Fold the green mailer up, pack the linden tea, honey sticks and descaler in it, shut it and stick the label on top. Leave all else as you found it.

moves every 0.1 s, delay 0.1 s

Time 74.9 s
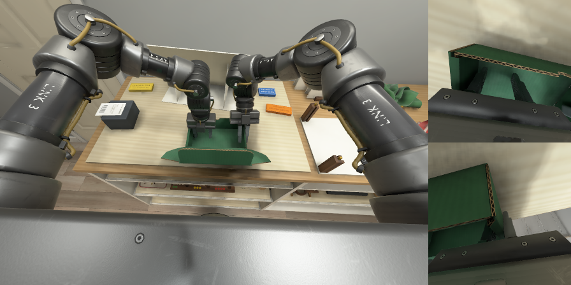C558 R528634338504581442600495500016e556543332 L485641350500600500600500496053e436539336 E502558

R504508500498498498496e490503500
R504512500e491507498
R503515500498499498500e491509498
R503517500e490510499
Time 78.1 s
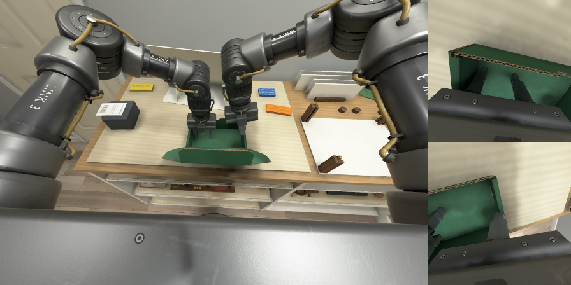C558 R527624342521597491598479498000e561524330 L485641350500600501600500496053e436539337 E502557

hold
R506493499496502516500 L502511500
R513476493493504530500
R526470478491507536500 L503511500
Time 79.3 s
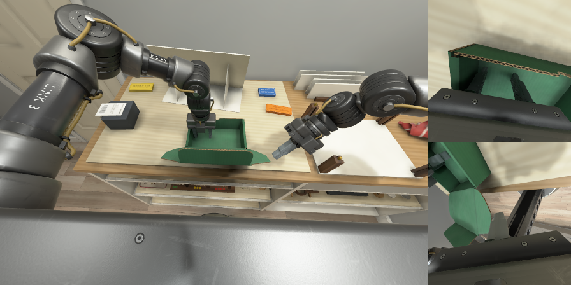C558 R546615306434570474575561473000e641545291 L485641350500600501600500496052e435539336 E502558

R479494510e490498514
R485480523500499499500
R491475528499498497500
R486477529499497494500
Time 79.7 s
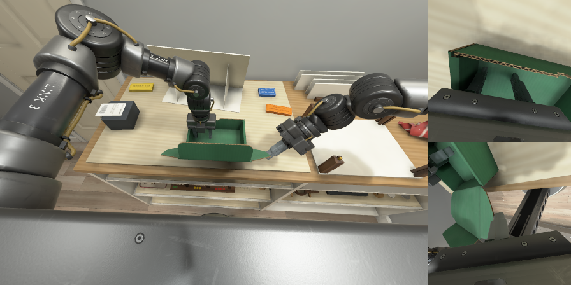C558 R540611311434570474575561473000e638544295 L485641350500600500600500496052e435539336 E502557

R480480526500496490500
R474487515500494486500
R470493504499493484500
R469501493499493484500e446475535
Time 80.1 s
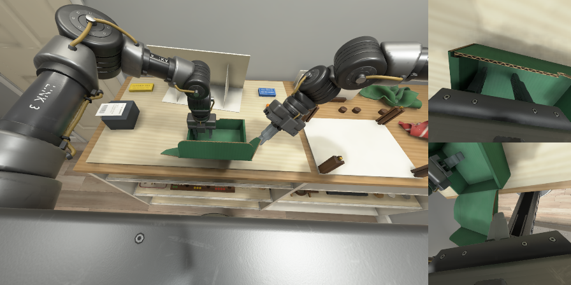C558 R532604318447579470585548478000e626534307 L485641350500600500600500496052e436539336 E502557

R470508486499494484500
R474516482499494485500
R477522481500494487500
R483527485501495488500
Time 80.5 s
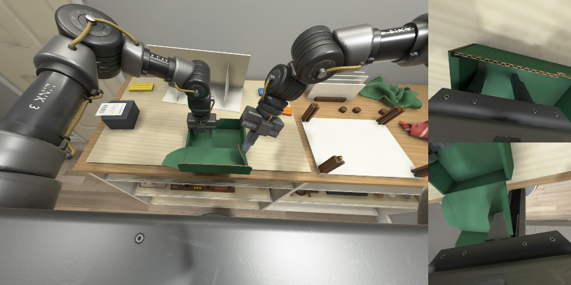C558 R521607311468588465595528485000e604526320 L485641350500600500600500496052e436539336 E502557

R488529490502496489500
R492530497503497490500
R495528501505497492500
R498519502
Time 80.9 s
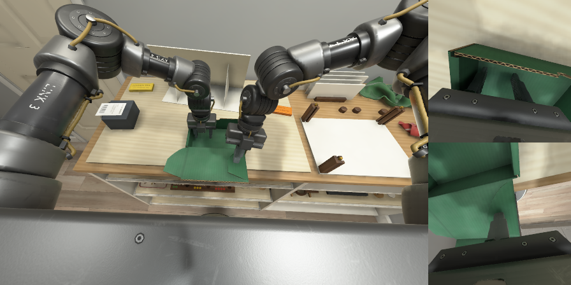C558 R516619307484593467599514491000e586528327 L486641350500600500600500496052e436539336 E502557

hold
hold
hold
hold
R501498504 L502507500
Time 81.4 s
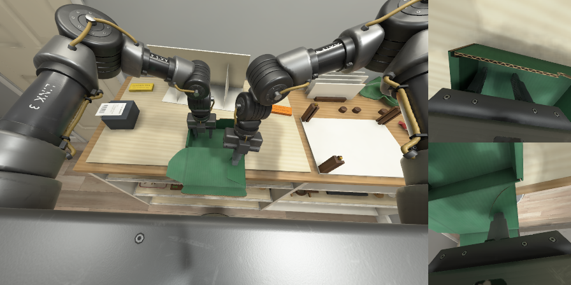C558 R515622307487594470599512493000e581530329 L485641350500600500600500496052e436539336 E502557

R502481509499500501500e506484495 L501489500
R503463515498501501500e509469490 L500467500
R505453519 L498448501
R507454521501500501500 L494445497500500499485e487458491
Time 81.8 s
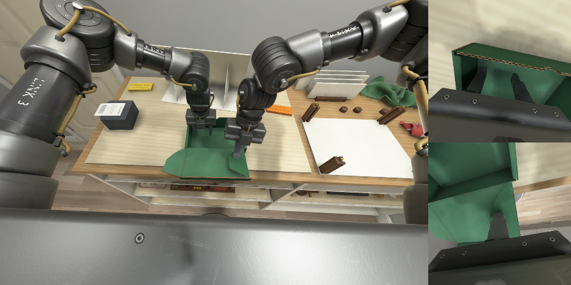C558 R516610311486594468599512492000e584520324 L485630349500600500600500496052e433530333 E502557

R510458528504500501500 L483455493497499495500e467468491
R513466534506500500500 L473467490494499491500
R509481525505500500500 L478484493494499493500
L490494498
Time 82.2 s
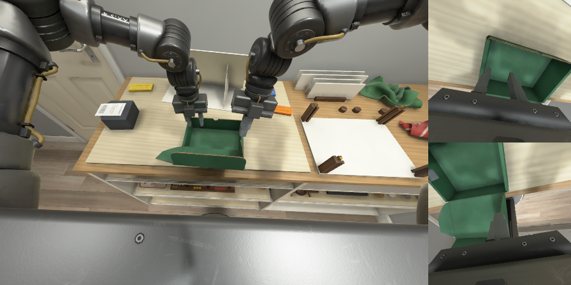C558 R520596322485595474599514493000e587511320 L478616346508600496600492498037e421522331 E502557

R501500501
L502500500500500500500
hold
hold
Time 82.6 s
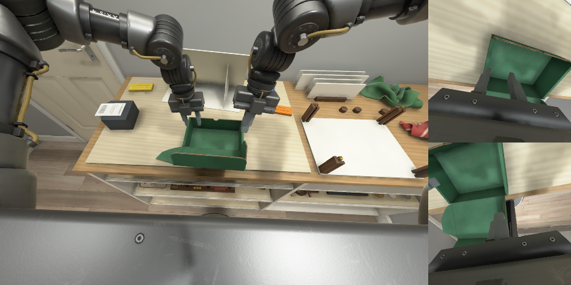C558 R521596323485596475599514493000e588510319 L477615346509599494600490498037e417521330 E502557

hold
hold
hold
hold
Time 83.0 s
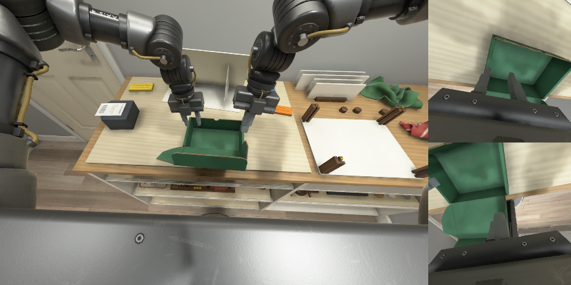C558 R521596323485596475599514493000e589510319 L477615346510599494599490498037e417521330 E502557

hold
hold
R499500498 L499500499
R499500498 L499499498
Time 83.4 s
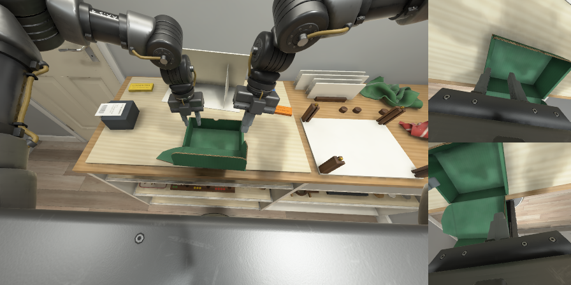C558 R521596323485596475599514493000e588510319 L477615346510599494600490498037e417521330 E502557

hold
hold
hold
R495517521506500496523 L481496493495499493482
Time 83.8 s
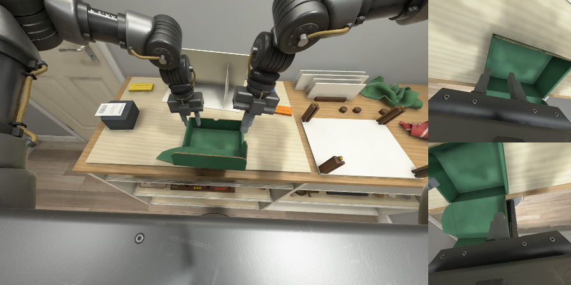C558 R521596323485596475599514493000e588510319 L477615346510599494600490498037e417521330 E502557

R491535543513499492540 L463492486491499486463
R486545554516499490540 L449489482489498482500
R484545552516499491540 L449490479488498481500
R490546538512499493534e464524512 L460490464487496480500
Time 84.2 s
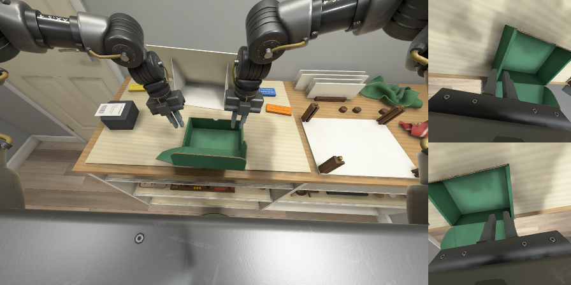C558 R517609339495599490600505496025e577514323 L463612340528595484596472502006e396524324 E502557

R498549522508499496500e475528511 L472491447486495479500e426526452
R502549508e486532510 L481495440487494479500e433530448
R501548502 L484502441488494479500e442533447
R499544500 L494518449491495483500
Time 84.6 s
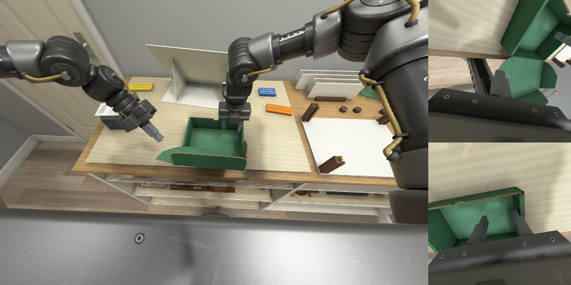C558 R515628347500600499600500497052e565525328 L451609320555579471584447516000e366534307 E502557

R499537500 L506528461496496489500
R501528501 L520518481
R503518501 L528497502
R502511500 L523481517500501501500
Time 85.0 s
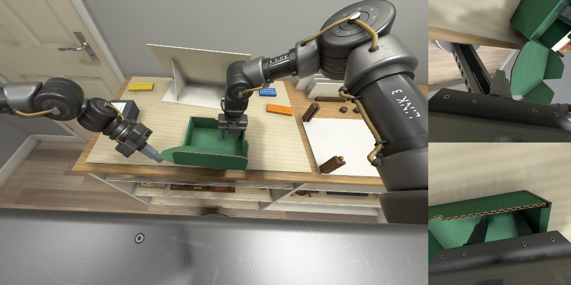C558 R515641347500600499600500497052e564536331 L455616307566569470575438522000e357545296 E502557

L514475526500501503500
L514475531500502506500
L519478529500504509500e534470530
L527483518500506514500
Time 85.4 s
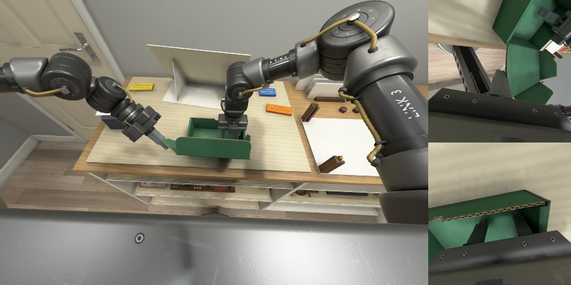C558 R515641348500600500600500497052e564536331 L462606318560573468580443520000e367537309 E502557

L532489505501507517500
L533497492501507517500
L530505484500506516500
L527514480500506515500
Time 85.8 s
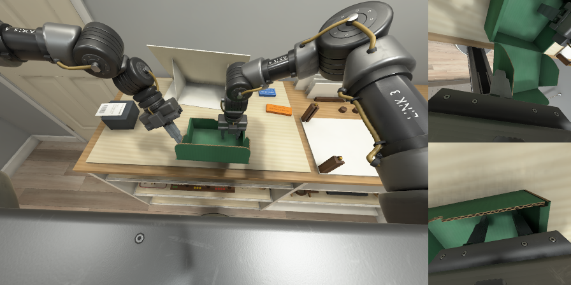C558 R515641348500600500600500497052e563536331 L472604317541584465591461512000e383528320 E502557

L523521479501506514500
L519526483502505513500
L514529488503504511500
L509530495504503509500e541506511
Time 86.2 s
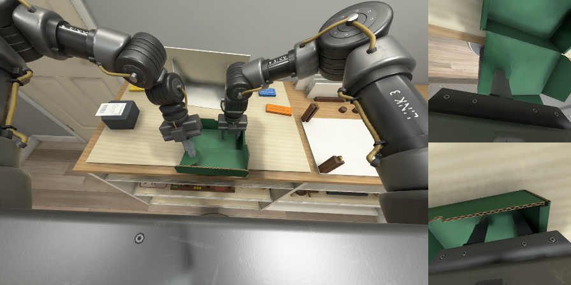C558 R515641348500600500600500497052e563537332 L481612309521591464598479505000e405526330 E502557

L506529500505503508500
L503519503504502505500
L502508503
hold
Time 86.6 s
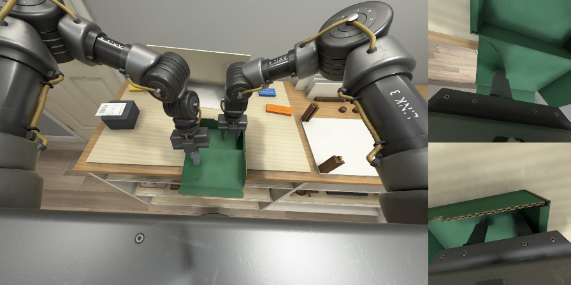C558 R515641348500600500600500497052e563536332 L483621308511594469599488500000e419528333 E502557

hold
hold
L500498503
L500482508499500500500
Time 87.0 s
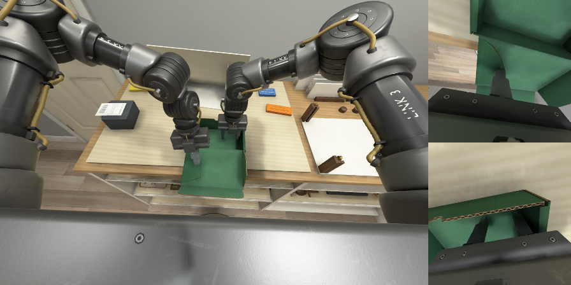C558 R515641348500600500600500497052e563536332 L483621308511594469599488500000e419528333 E502557

L499463515498499499500
L497454522
L494455526500500499500
L491460533504500499500
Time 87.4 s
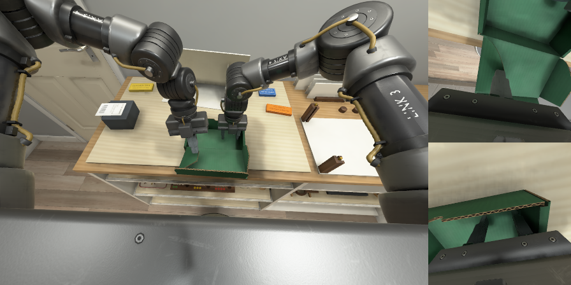C558 R515641348500600500600500497052e563536332 L481604315513594468599487501000e414517329 E502557

L489467536506500499500e490471485
L492481526505500500500
L497493513
hold
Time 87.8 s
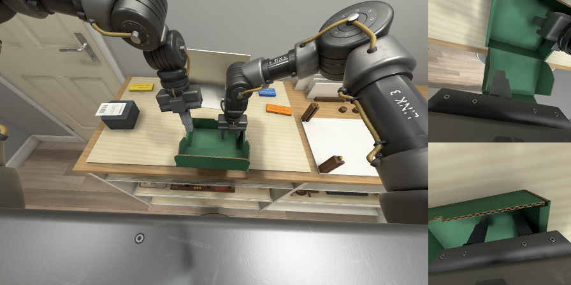C558 R515641348500600500600500497052e563536332 L478595324514596474599486500000e411509325 E502557

hold
hold
hold
hold
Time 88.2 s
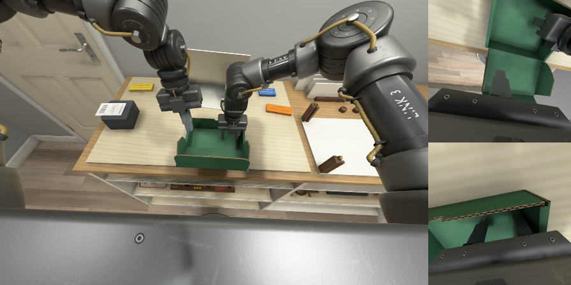C558 R515641348500600500600500497052e563536331 L478595324513596474599486500000e411509325 E502557

L501502504
hold
hold
hold
R500486501 L476505510503500502500
